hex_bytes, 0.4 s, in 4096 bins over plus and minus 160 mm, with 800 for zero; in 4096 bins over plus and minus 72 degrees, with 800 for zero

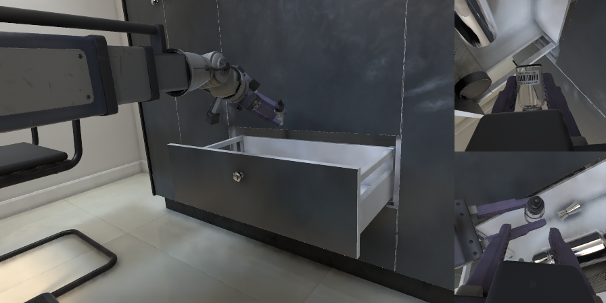R 87 89 788, 51 43 75, 52 55 -66, 48. L 131 121 842, 81 56 -18, 53 -56 63, 31. Camera 357, -2 24 97, 100 9 0

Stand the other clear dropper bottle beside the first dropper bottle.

8F98369657EA80F80F6718018007FF800800800BBA
